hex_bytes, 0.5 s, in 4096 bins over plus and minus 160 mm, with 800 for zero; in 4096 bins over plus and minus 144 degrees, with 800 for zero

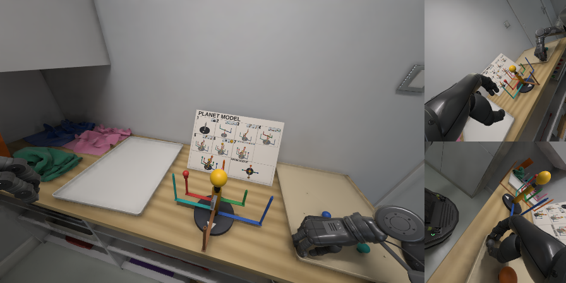R 315 479 183, -6 100 2, -98 -7 21, 18, tips 15 30 124, 24 63 126, 6 64 125, -10 40 66, -21 39 59. L -267 195 111, 30 91 30, -65 42 -63, 42, tips 15 -18 124, 24 -75 125, 6 -75 125, -10 -40 66, -22 -39 59. Base. Head -23 23. Camera 1274, 4 53 85, 100 -7 0

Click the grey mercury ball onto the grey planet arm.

8077F682C800800800DF38068377FE8007B38007FC7B78078008008008008008008008008008008008008F4800800800800800800800800800800800800800800800800800800800800
